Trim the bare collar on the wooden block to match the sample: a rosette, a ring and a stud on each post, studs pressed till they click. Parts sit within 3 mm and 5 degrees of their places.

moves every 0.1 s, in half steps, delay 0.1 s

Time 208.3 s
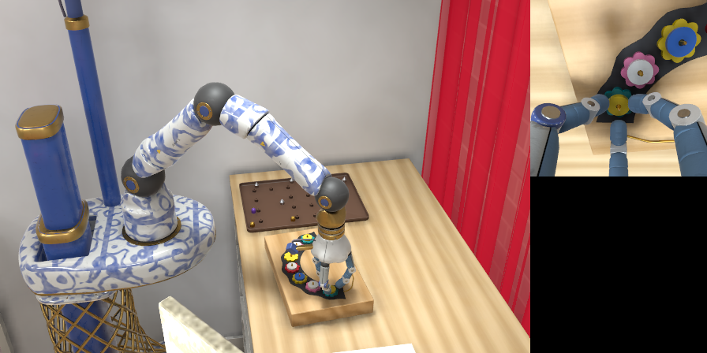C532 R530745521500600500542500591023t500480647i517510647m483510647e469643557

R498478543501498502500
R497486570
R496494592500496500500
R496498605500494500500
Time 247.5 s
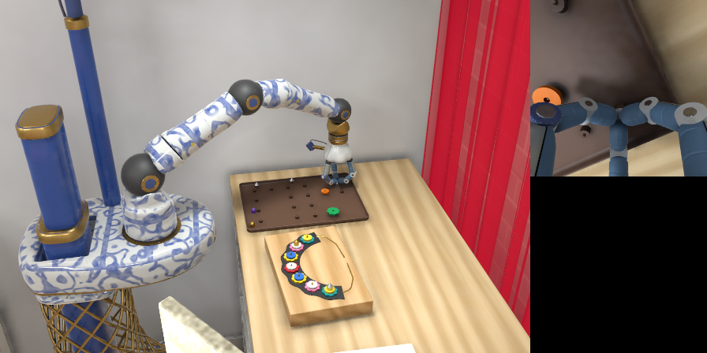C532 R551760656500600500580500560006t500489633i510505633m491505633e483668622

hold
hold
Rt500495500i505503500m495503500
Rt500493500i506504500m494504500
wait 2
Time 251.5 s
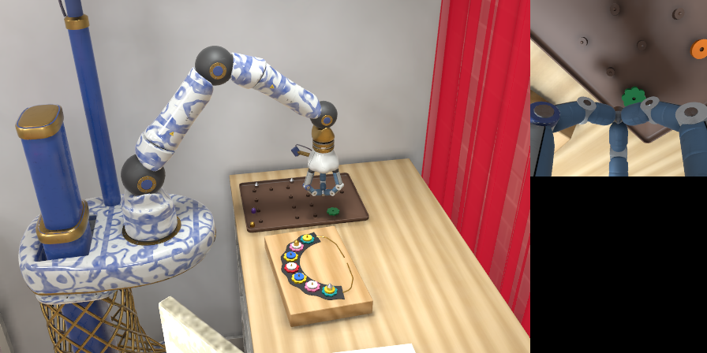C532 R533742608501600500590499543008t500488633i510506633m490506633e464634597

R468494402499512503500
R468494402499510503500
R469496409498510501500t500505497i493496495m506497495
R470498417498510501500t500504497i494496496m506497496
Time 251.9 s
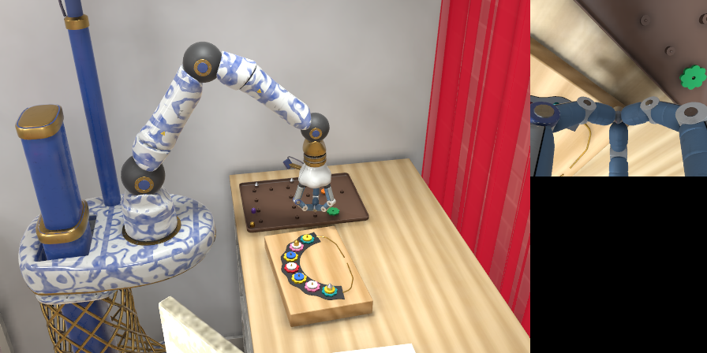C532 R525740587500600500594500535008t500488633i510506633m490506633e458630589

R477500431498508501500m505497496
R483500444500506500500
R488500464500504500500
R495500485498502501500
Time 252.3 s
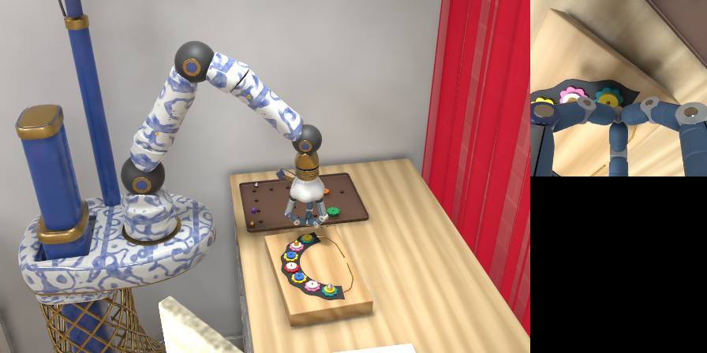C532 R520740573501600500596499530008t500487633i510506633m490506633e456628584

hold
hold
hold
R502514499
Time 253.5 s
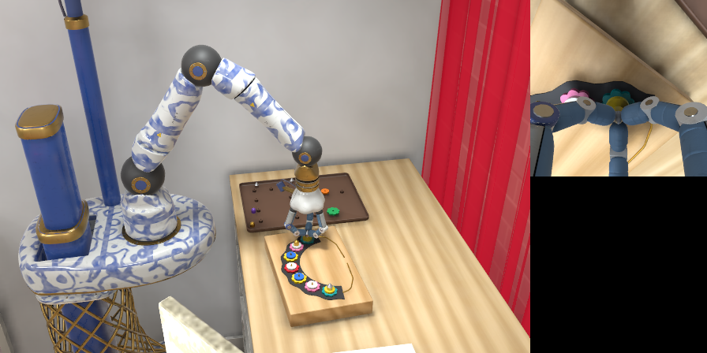C532 R521747572500600500596500529008t500487632i510506633m490506633e460631584

R500500500
hold
hold
R500506500
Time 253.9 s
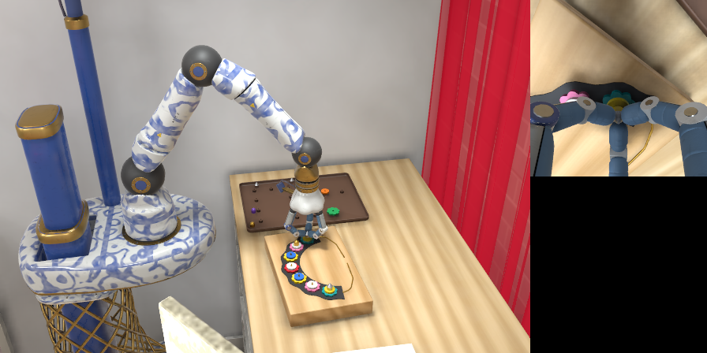C532 R521747572500600500596500529008t500487632i510506633m490506633e461631584

R500512500
R500514500
R500520500
Rt500505498i493495496m507497497
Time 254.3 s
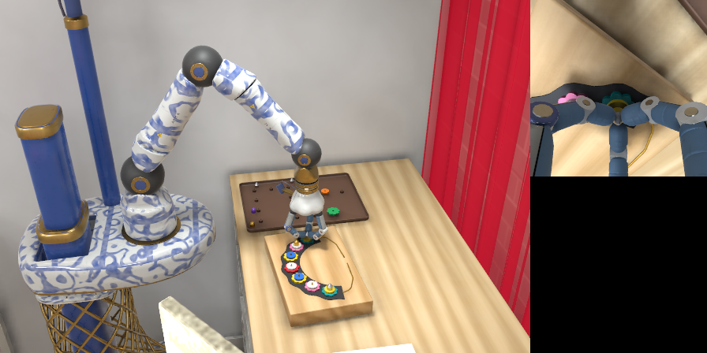C532 R521749572501600500596500529008t500487632i510506632m490506632e461631584

Rt500506498i492496496m508496496
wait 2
R500506500t500503499i496498498m504498498
R500496500t500499500i499500500m501500500
R500484500i501500500m499500500
R499470503t500498500i502501500m498501500
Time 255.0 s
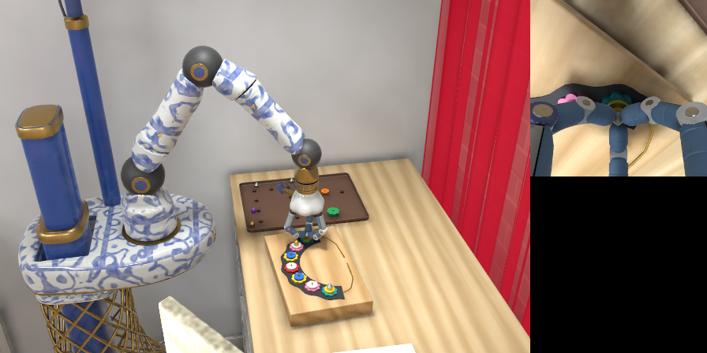C532 R521748572500600500596500529008t500487632i510506632m490506632e461631584

R500464520499490498500t500497500i503501500m498501498
R499464540499480498500i503502500m500500496
R495474564500472500500m505500493
R494482582500466500500m512497490
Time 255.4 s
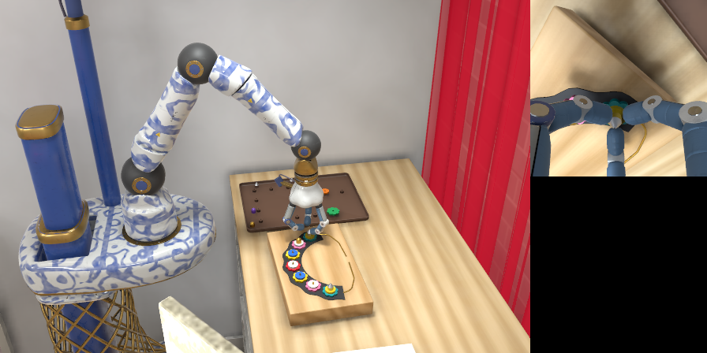C532 R520743577500600500592500538021t500484632i513507632m477509638e457629586

R491494586499464498500i502501500m505499495
R492504583500464500500m500501500
R492506583500464500500t500499501m498501502
R494506582500464500500
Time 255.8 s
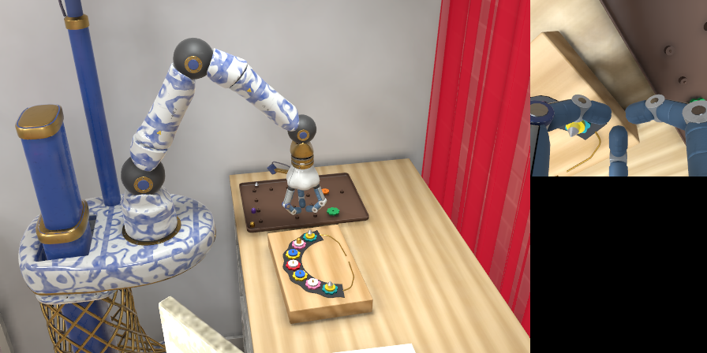C532 R519742596500600499579500562017t500484632i515508632m487508631e455628592

R493506580500464500500
R491508581503464501500
R491510581503464501500
R493510580500466500500
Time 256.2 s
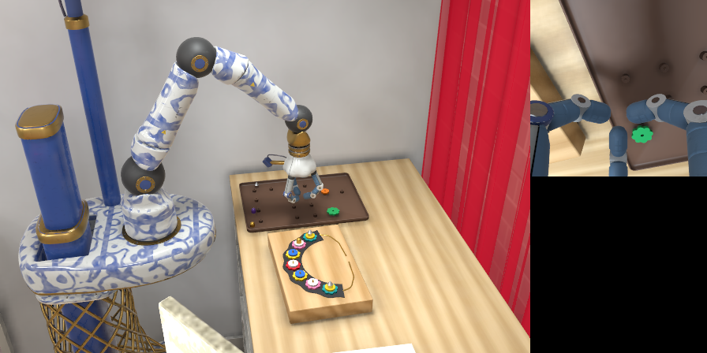C532 R518744614500600500559500581018t500483632i515508632m485508632e457630597

R492510583500466500500
R492510583502464499500
R493514580502464499500
R492514579502464499500
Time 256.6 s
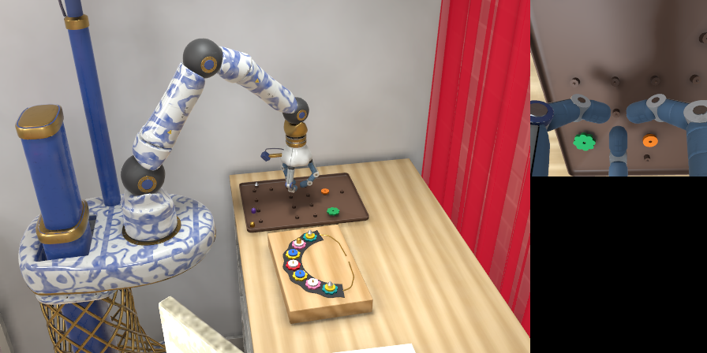C532 R517746632500600500534500594018t500483632i515508632m485508632e461634603

R493514580502464499500
R492518579500466500500
R492520579500466500500e515528542
R493520576502466499500e512530541
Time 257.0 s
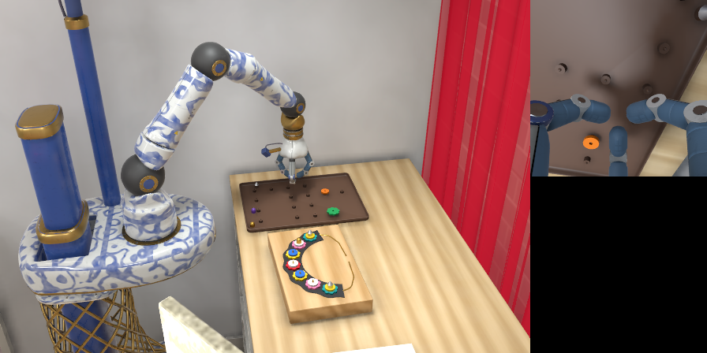C532 R515750650500600499508501600018t500483632i515508632m485508632e464639611

R495518564502472499500
R495516546502478499500
R498508523502488499500
hold
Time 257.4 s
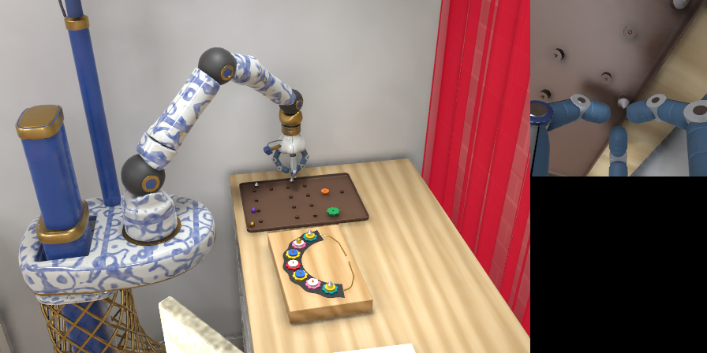C532 R515754662500600500488500599018t500483632i515508632m485508632e467644617

R500498500
R500500500500500500500
hold
Rt500503500i498499500m502499500
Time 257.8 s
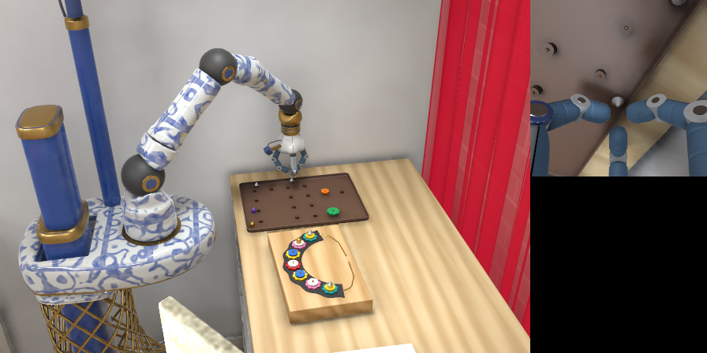C532 R515754663500600500488500599018t500483632i515508632m485508632e467644617

R502506499t500505500i496498500m504498500
R502514499t500505500
R502516499t500504500i496498500m504498500
R500514500t500501499i498499499m502499499
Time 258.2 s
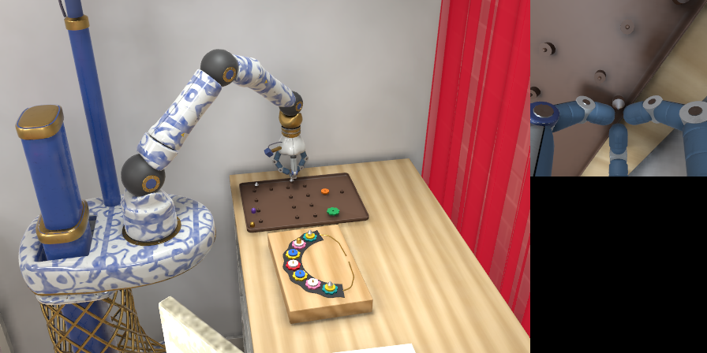C532 R515756663500600500488500599010t500487632i512507632m488506632e467645617

R500516500t500503498i495497497m504498497
R500520500t500499500i499500500m501500500
R500514500t500502499i498499499m502499499
R502506499t500503499i496498498m504498498
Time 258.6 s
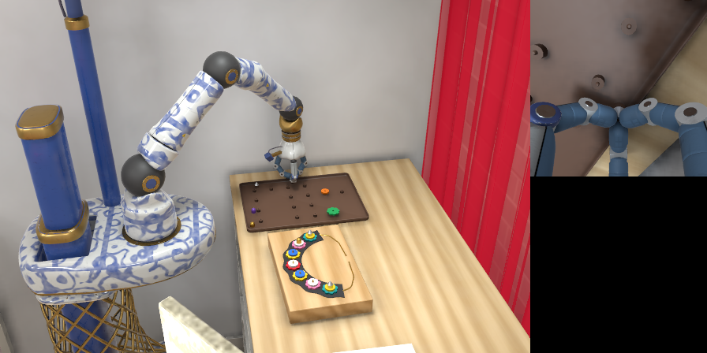C532 R515760663500600500488500599005t500489632i509505631m491505631e469647618

R501502493t500500501i500500501m500500501
R500502487t500501500i498499500m502499500
R501500484t500498502i502501503m498501503
R502500481i502501502
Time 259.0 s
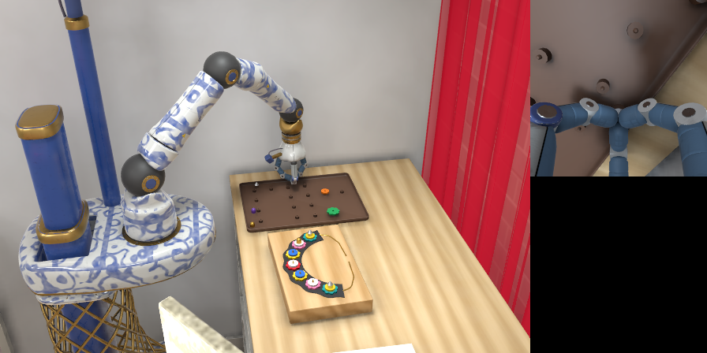C532 R515760661500600500488500599003t500490632i508505631m492505631e469646618

R502502481t500499501i503501502m498501502
R504500485
R503496492m498501501
R501494497m499500500
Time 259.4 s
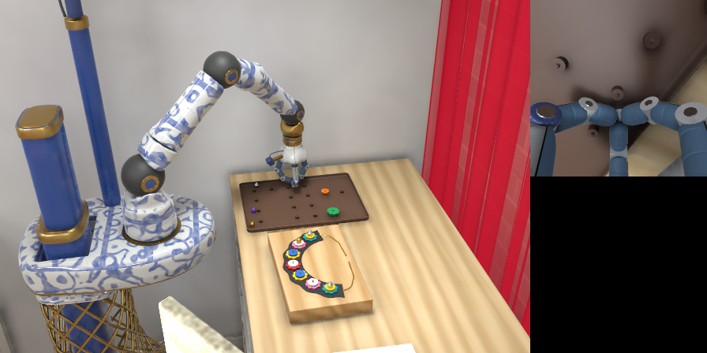C532 R516760657500600500488500599006t500489633i510506633m491505633e469645616

Ri499500500m500500499
R500498500i499500499
Rm501500500
hold
Rt500497500i502501500m498501500
Rt500493500i506504500m494503500
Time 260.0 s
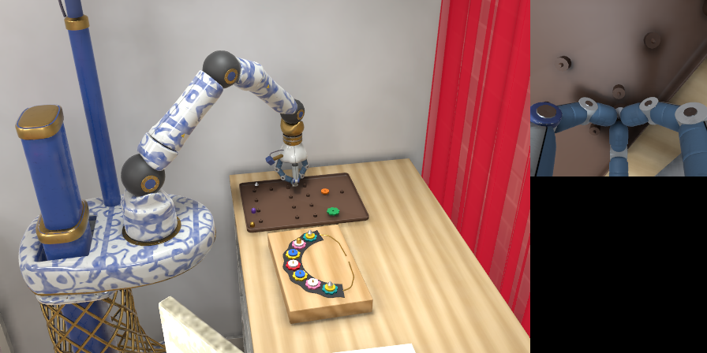C532 R516759657500600500488500599007t500489633i510506632m490506633e469645615

hold
hold
Ri502501500
hold
hold
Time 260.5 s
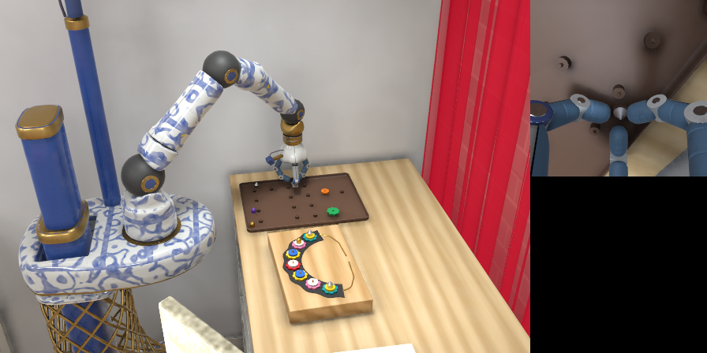C532 R516759657500600500488500599020t500482633i515509632m485509633e469645615

R498506501
R499512503
R501510502
hold
hold
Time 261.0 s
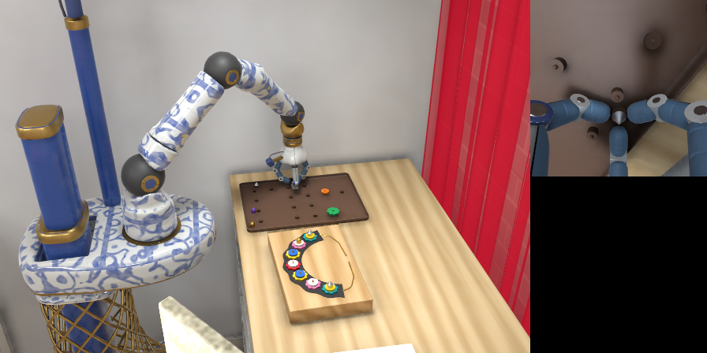C532 R516761658500600500488500599020t500482633i515509632m485509633e470646616

Rt500503500i498499500m503499500
Rt500505500i496497500m505498500
Rt500505500m505497500
Rt500505500i496497500m505497500
Rt500504500i496498500m505497500
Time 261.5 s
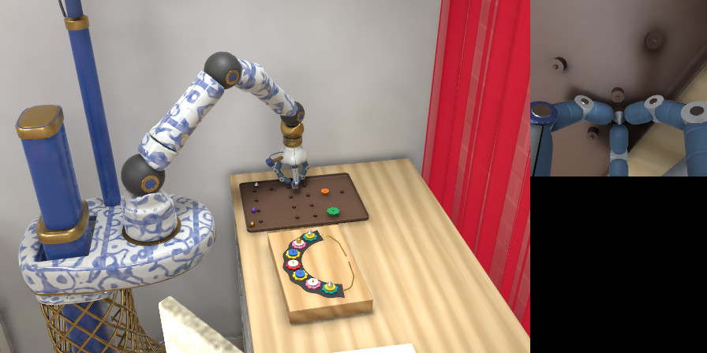C532 R516761658500600500488500599011t500487633i512507633m489507633e469646616

Rt500504500i496498500m505497500
Rt500500499i498499499m502499498
Rt500502497i495498496m505497495
Rt500505496i493496494m507496493
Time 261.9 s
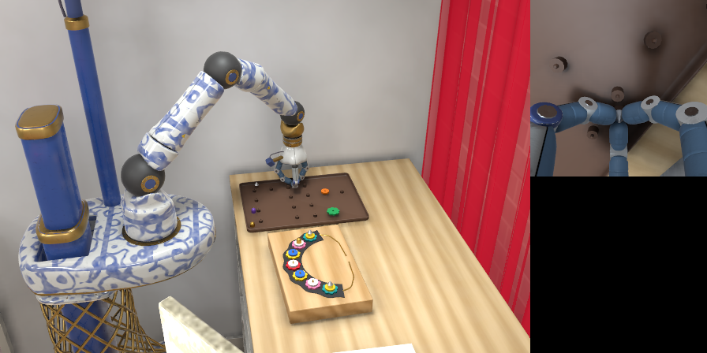C532 R516761658500600500488500599008t500488633i511506634m490506634e469646616

Rt500506496i492496494m508496494
R500498500
R500492500t500505496
R499482498
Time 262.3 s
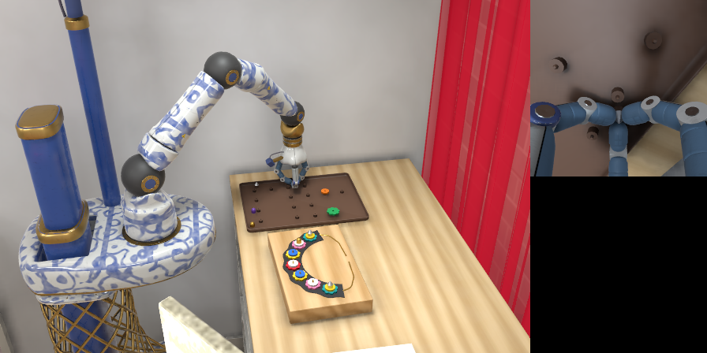C532 R516761658500600500488500599008t500488633i511506633m490505633e469646616

R498474492
R500470480
R498468459
R498466439
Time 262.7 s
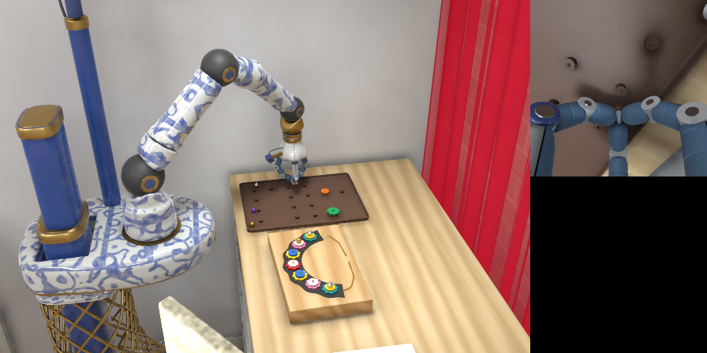C532 R516755654500600500488500599008t500488632i511506633m490505633e466641611

R496466420
R497466409
R497468402
R496474401
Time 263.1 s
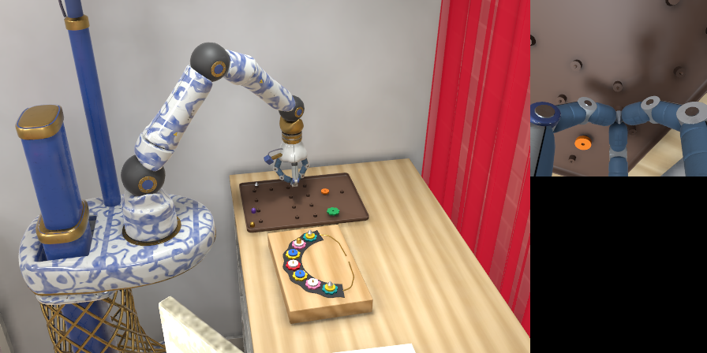C532 R515748636500600501488499599008t500488632i511506633m490505633e460633600

R498478400
R498480400497500499500
R497484398
R497488398
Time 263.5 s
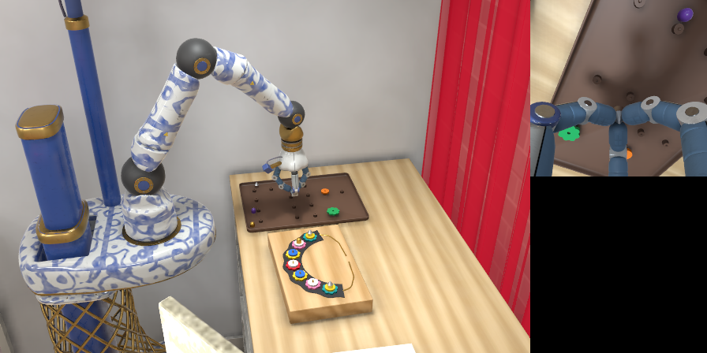C532 R513743614501600500488500599008t500488632i511506633m490505633e454628590

R497490398
R497492398
R496494396
R496494396
